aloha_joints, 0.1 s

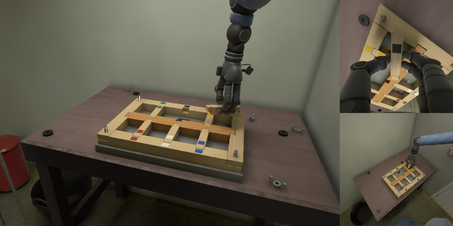R joints 95 67 -120 98 -63 2 -85, 675 -555 135, -1 7 -100, -90 -44 -3, 21, tips 0 -22 175, 15 22 178, -15 22 177. Torso joints 911. Base. Camera -142 -558 499, 87 22 -45, 26 -97 3
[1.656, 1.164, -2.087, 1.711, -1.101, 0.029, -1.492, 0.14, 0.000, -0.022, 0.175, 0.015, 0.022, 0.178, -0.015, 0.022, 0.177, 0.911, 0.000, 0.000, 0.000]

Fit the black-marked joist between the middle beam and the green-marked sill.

[1.653, 1.153, -2.085, 1.730, -1.080, 0.045, -1.629, 0.04, 0.000, 0.003, 0.163, 0.015, -0.001, 0.169, -0.015, 0.000, 0.169, 0.911, 0.000, 0.000, 0.000]
